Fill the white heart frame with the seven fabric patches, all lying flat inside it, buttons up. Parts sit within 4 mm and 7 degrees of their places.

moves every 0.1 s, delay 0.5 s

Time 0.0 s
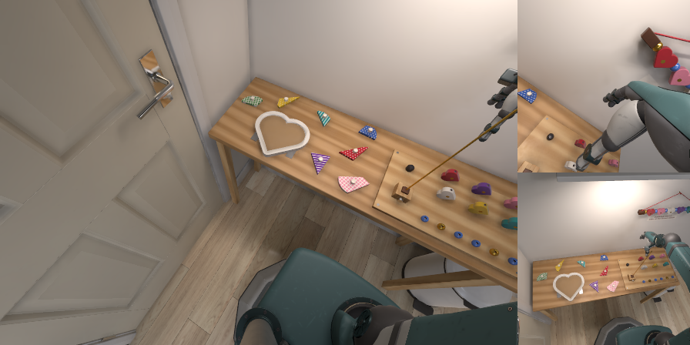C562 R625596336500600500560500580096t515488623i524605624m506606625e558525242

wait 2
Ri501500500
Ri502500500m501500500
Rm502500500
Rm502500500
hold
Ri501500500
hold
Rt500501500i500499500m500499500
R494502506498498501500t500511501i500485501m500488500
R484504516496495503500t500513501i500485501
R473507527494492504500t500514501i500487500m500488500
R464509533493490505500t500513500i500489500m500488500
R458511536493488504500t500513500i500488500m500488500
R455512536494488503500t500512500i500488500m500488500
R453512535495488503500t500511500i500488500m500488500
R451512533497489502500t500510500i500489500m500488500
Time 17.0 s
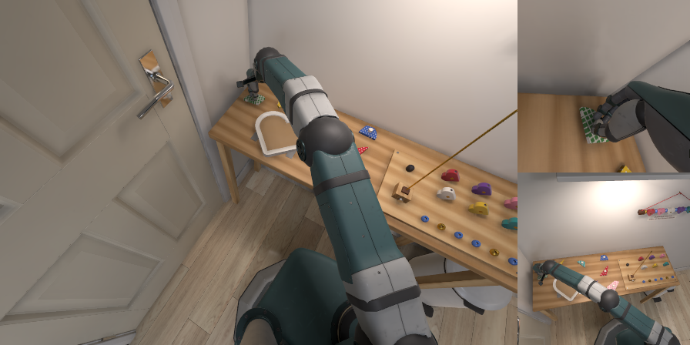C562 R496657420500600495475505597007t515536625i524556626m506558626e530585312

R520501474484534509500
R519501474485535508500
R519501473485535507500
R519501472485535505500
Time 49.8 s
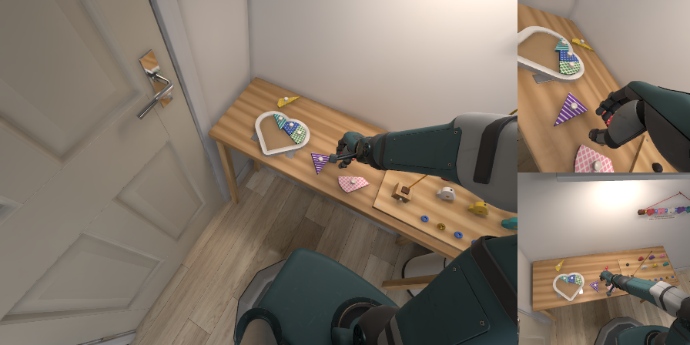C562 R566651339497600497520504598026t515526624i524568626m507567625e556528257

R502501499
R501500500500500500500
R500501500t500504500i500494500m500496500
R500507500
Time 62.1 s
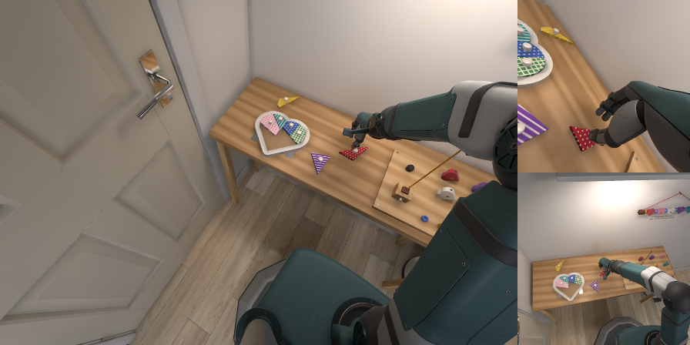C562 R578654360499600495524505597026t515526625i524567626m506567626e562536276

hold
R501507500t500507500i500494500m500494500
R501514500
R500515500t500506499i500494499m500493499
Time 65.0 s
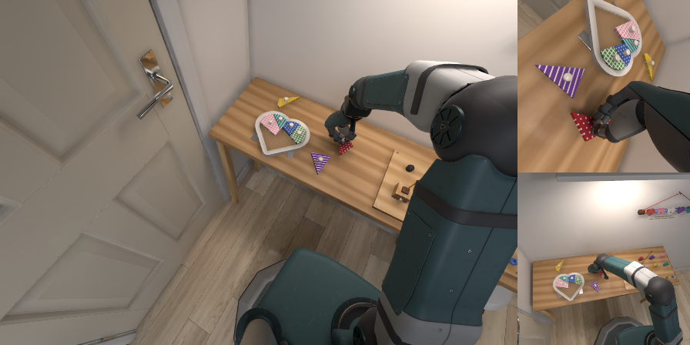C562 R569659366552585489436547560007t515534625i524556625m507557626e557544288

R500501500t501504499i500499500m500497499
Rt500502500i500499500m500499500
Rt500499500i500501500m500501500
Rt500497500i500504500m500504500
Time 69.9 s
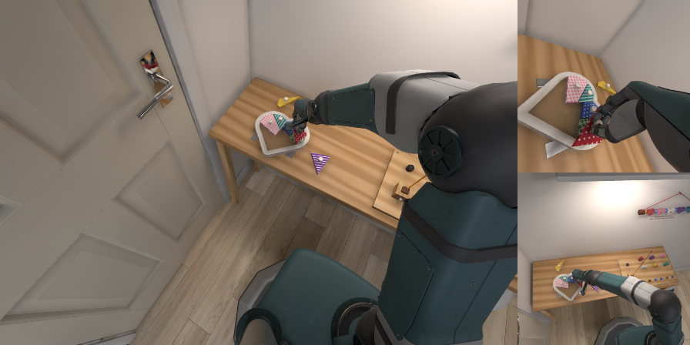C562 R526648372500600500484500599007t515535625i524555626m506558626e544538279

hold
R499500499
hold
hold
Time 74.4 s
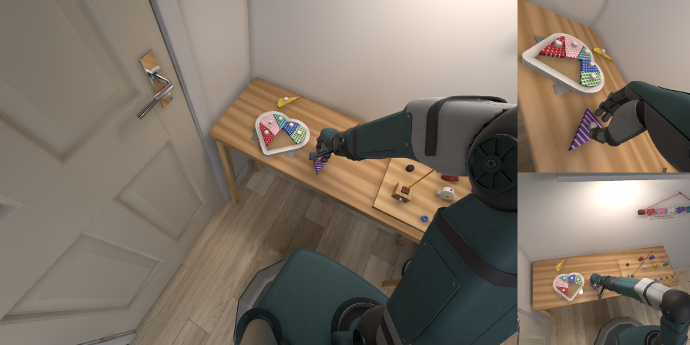C562 R550659351500600495502505600017t515531625i524563626m506563626e553534274

Rt500506498m500498498
hold
R500498500t500505498
R498487500499496498500m500497499
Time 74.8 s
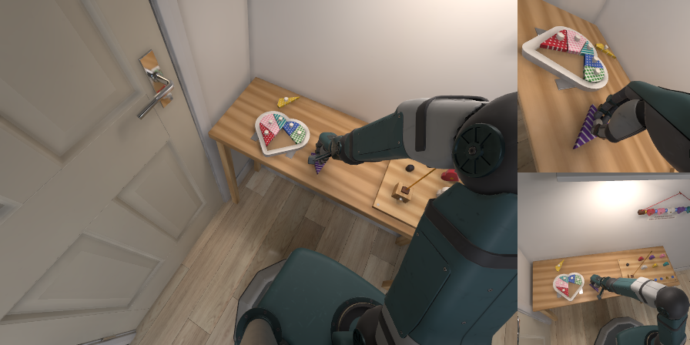C562 R551662351500600495502505600008t515534625i524557626m506557626e553535276

R496477501497491495500
R492478502495483491500
R489486502493475487500
R487494503492471486500
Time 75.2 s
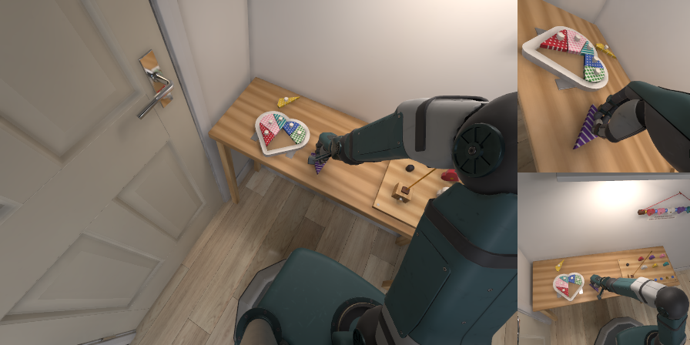C562 R551663351500600495502505600007t515535625i524557626m506558625e553535275

R486498502492470486500
R486501501492469487500
R486501500492469487500
R487502500493468488500
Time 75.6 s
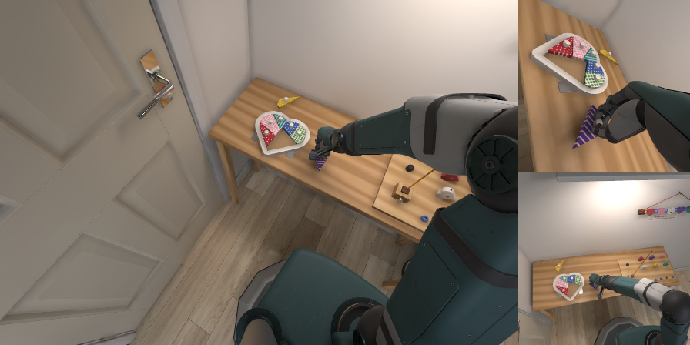C562 R549655352510599491486510598007t515535624i524557626m507558626e551533271

R487504500493469489500
R490511500494475491500
R493516500496482494500
R496513499498491497500
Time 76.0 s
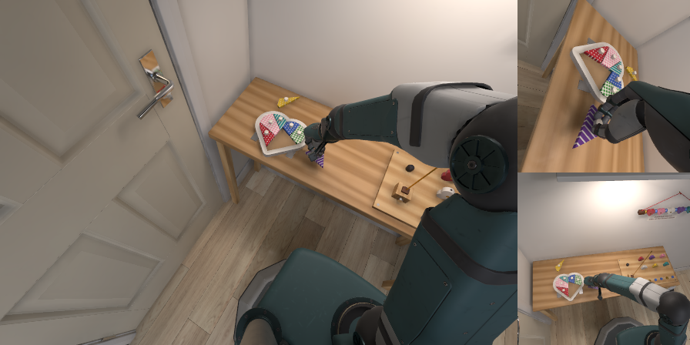C562 R544654352534593490449528582007t515535624i524557626m507558626e548535274

hold
hold
hold
R500501500t500503499m500498499
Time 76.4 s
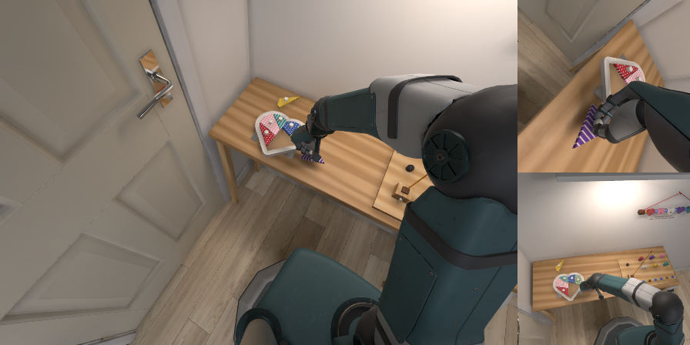C562 R541657352550587498427543554007t515535624i524557626m507558626e546538279

Rt500501500i500499500m500499500
Rt500499500i500501500m500501500
Rt500497500i500504500m500504500
Rt500496500i500506500m500506500
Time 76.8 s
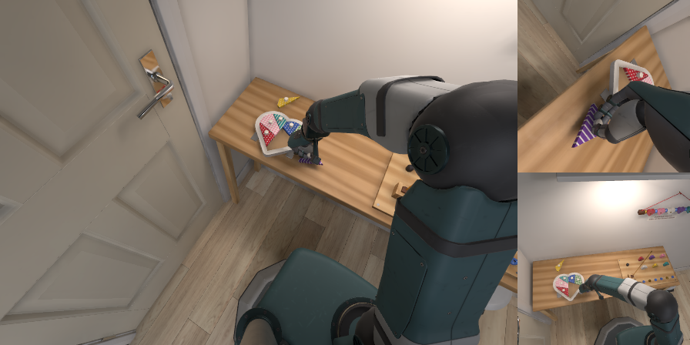C562 R540659352551586500425544550007t515535624i524557625m507557625e545538279

R501498500500501500500t500492500i500510500m500510500
R501490500502506502500t500494500m500507500
R502481501504513505500i500504500
R503484501507523509500t500499500i500501500
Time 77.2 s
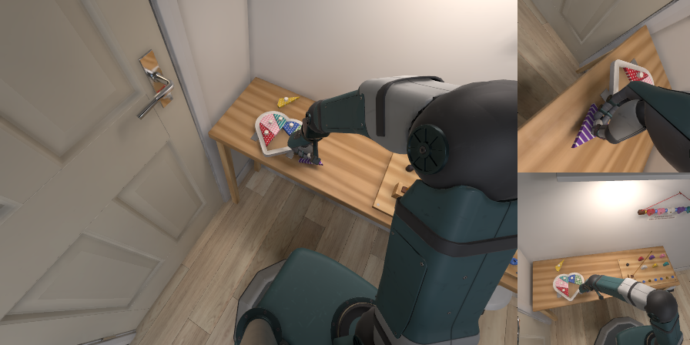C562 R540659352551586500425544550009t515533625i524558625m507558626e545538279

R505492501509532513500
R506497501510536516500
R506498500510536517500
R506499499511535519500
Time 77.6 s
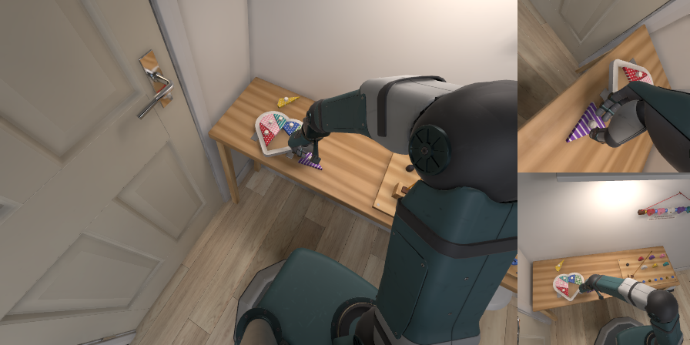C562 R540657352549587499427542555026t515526624i524567625m507567625e546536276

R506501499510533519500
R505506499508526516500
R504511499506518512500
R503510499504510506500
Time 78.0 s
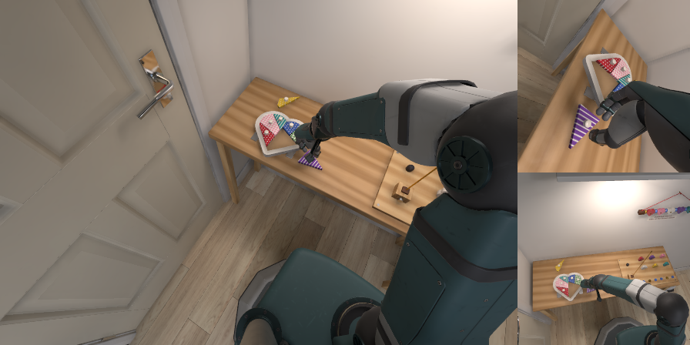C562 R541654353530595492453522586027t515526625i524568625m507568625e548534272

hold
R501500500500500500500
hold
R500500500
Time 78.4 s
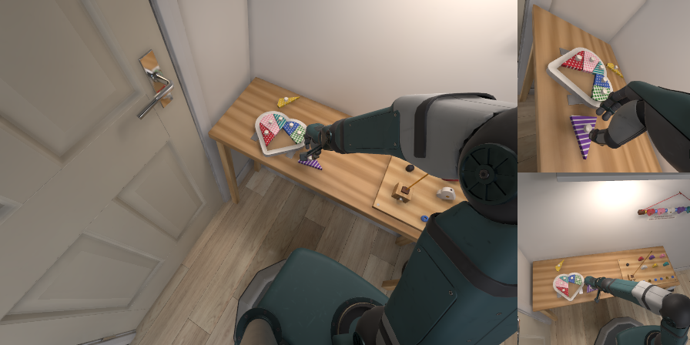C562 R542655353503600498490503599027t515526625i524568625m507568625e550533271

R500501500t500506500i500495500m500495500
R500507500
R500514499t500506500i500495500m500494500
R500514499t500505500i500495500m500494500
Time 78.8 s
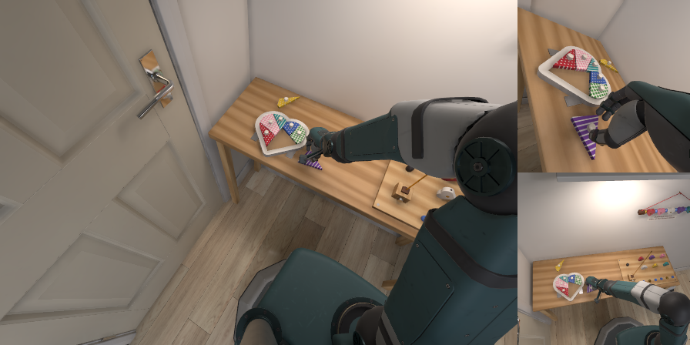C562 R543657352500600500496500600027t515526625i524568625m507568625e550533272

R499510500t500505500i500495500m500494500
R500505500t500505500i500495500m500494500
Rt500503500i500494500m500497500
Rt500500499i500494500m500500499
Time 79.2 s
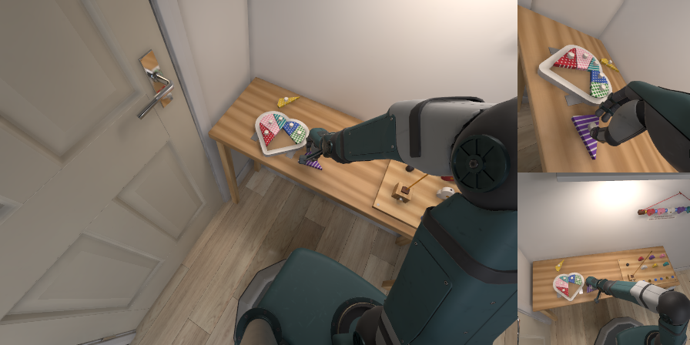C562 R543660352500600500496500600016t515531625i524563625m507563626e550535274

Rt500504499i500499500m500497499
Rt501507498i499499498m500496498
R500498500i499500499
R499488500i499499499
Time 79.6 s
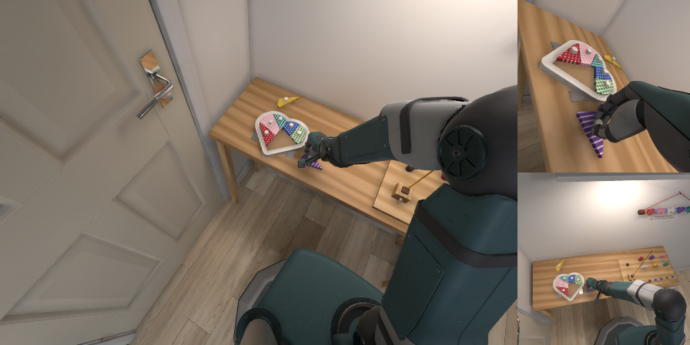C562 R542662352500600500496500600008t515534625i524557626m507558626e550536276

R497476502500499500500m499497499
R490469509500497500500
R482471518500495500500
R472481527500494500500
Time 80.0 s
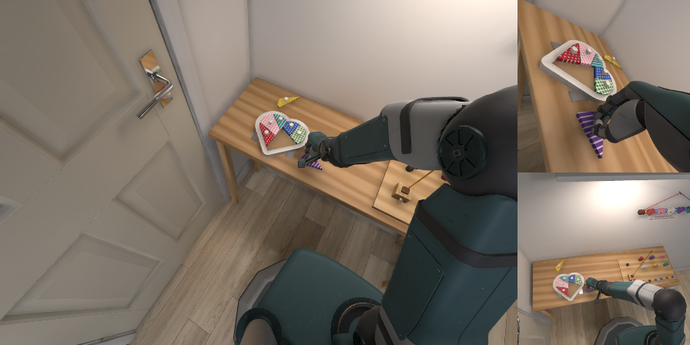C562 R542662352500600500496500600007t515535625i524557625m507557626e550536276

R466492532500493500500t499505499i500497499
R464501533500493500500
R466506531500493500500
R474513522501495500500
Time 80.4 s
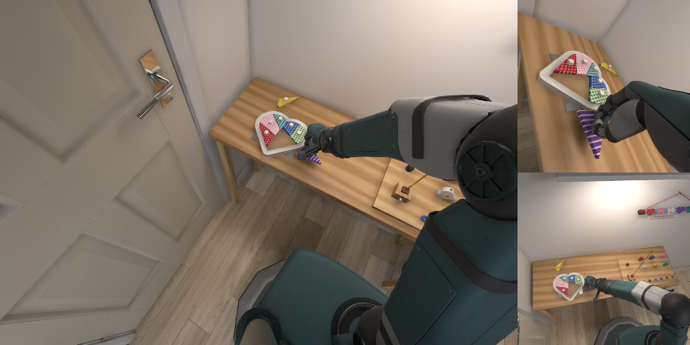C562 R539652356500600500492500600007t516535625i524557626m506557626e549533270

R484519513501497500500
R493515505
hold
hold
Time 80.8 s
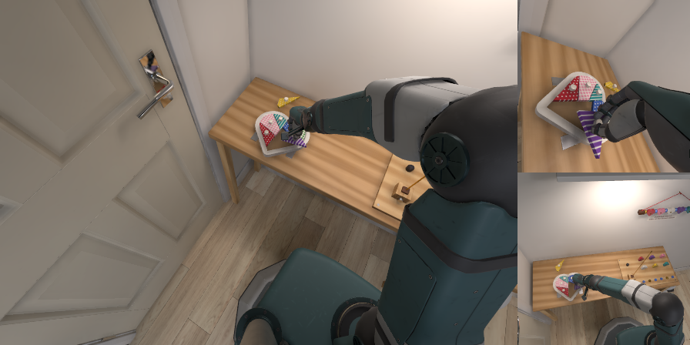C562 R525651369501600499482501598007t515535625i524557625m506557626e544537278

hold
R499500499500495496500
R498501499499490493500
R498504499499492495500
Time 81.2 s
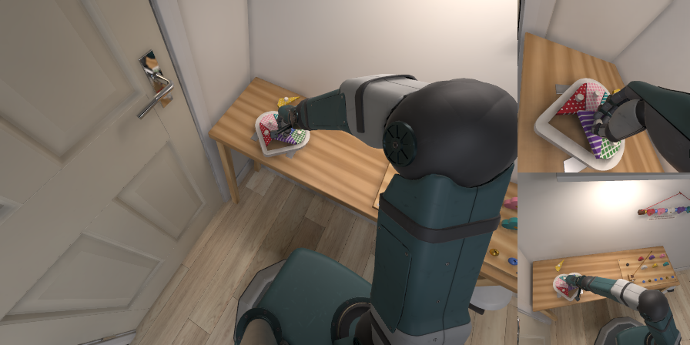C562 R521656373501600500480500598007t515535625i524557625m506557626e542541284

R499506500500497498500
R500505501
R500503502
R500502503
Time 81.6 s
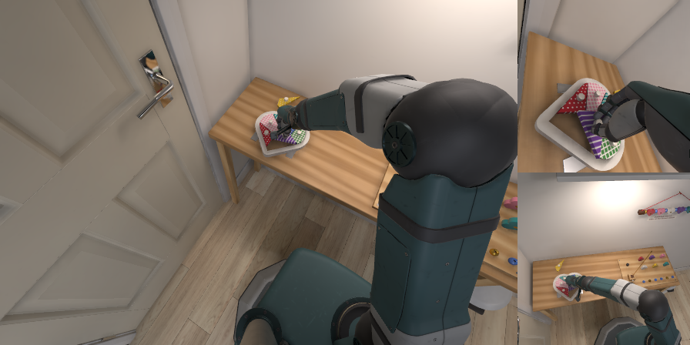C562 R521656372506600500473502596007t515535625i524557625m506557626e542542284

R500501504
R501501503
R501502502
R501504500501500500500
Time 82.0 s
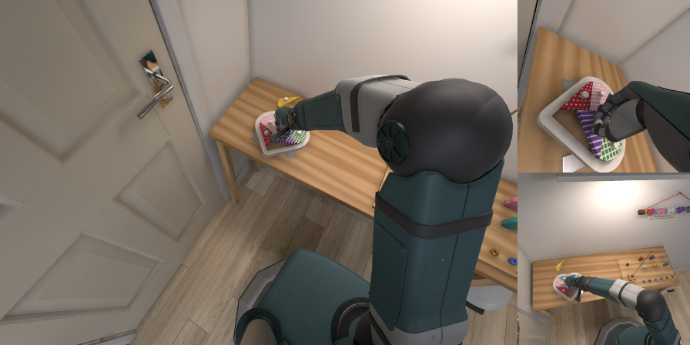C562 R521658373508600500471502596007t515535625i524557625m506557626e541543285

R501504499
R501502499501500500500
hold
hold
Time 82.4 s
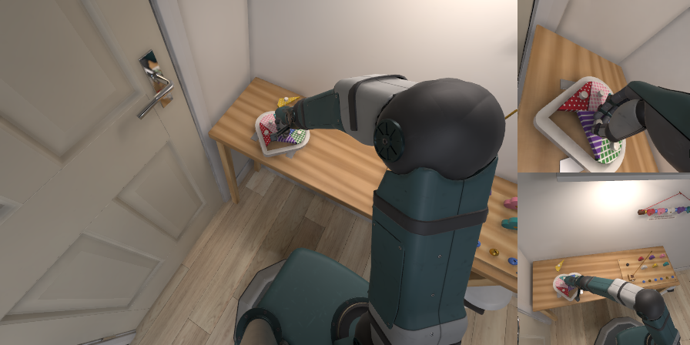C562 R521659374508600500471502596007t515535625i524557625m506557626e541543286

Rt499504499i499499500m500497499
Rt500501500i500499500m500499500
R501499500t500499500i500501500m500501500
Rt500497500i500503500m500503500
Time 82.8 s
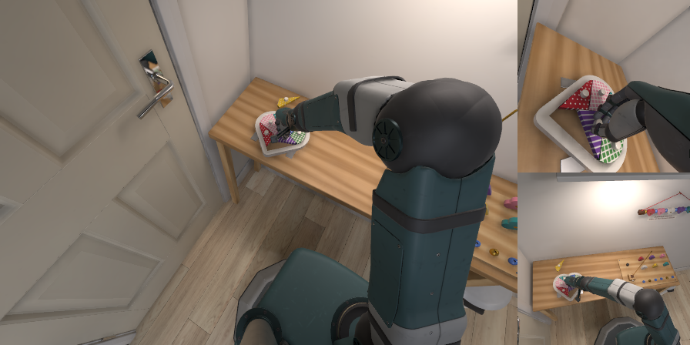C562 R521660374508600501471501596007t515535625i524557625m506557626e541544286

Rt500495500i500506500m500505500
R500498501t500491499i500511500m500511499
R500486507500501501500t500493499i500508500m500508499
R501474516499502501500
R504477533499504501500t500499500i500501500m500501500
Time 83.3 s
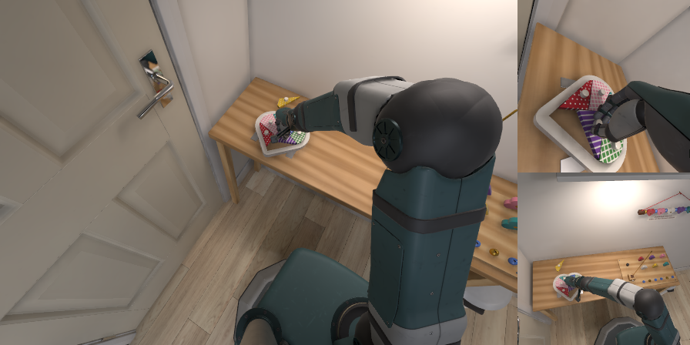C562 R521660374508600501471501596009t515534625i524558626m506558626e541544286

R506488549498506502500m500499500
R506498558498507503500
R506500560498507503500
R507500559499507503500
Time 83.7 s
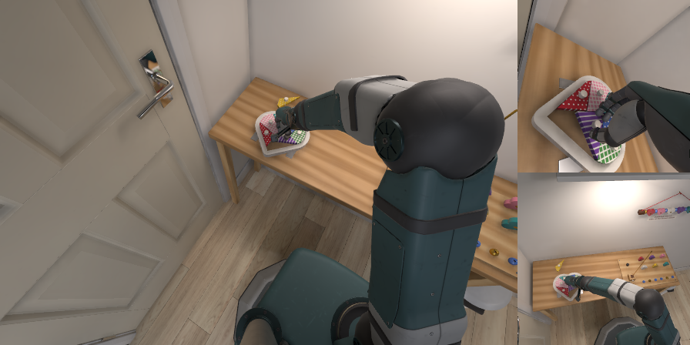C562 R521656376507600501472501596026t515526624i524567625m506568625e542543285

R507503557499506502500
R505511544499505502500
R503519529
R502515514
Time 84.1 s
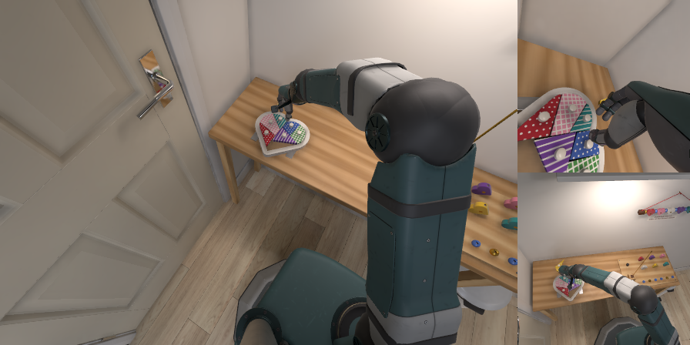C562 R523652395504600497480503598027t515526624i524568626m506567625e542554297

hold
hold
hold
R500508500t500505500i500495500m500495500
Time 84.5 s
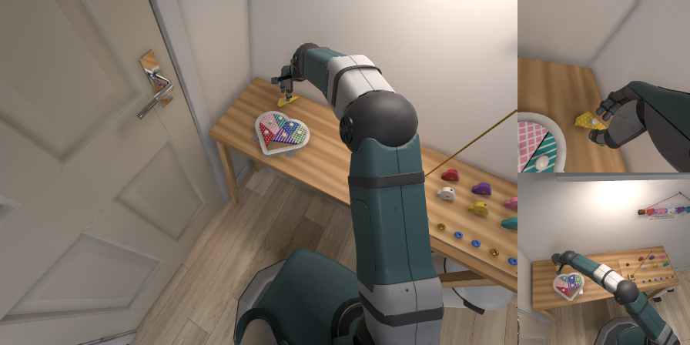C562 R525654415501600494487506599027t515526624i524568626m506567625e542571309

R500515500500501501500
R500516500t500505500i500494500m500495500
R501510500500500500500t500504500i500494500m500495500
R501504500t500504500i500494500m500495500
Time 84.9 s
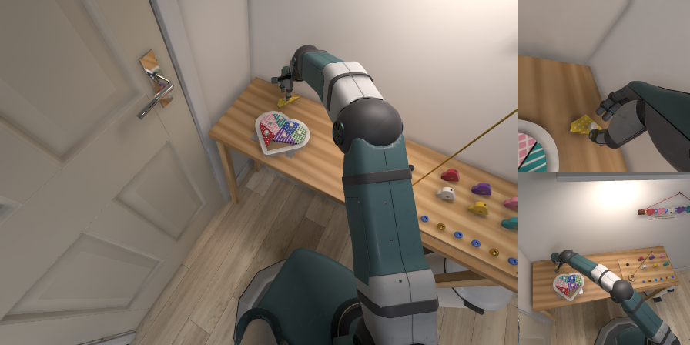C562 R526657418501600495488505599027t515526624i524568626m506567625e543573310

Rt500504500i500494500m500495500
Rt500504500i500494500m500495500
Rt500499500i500494500m501500500
Rt500503499i499498499m500499499
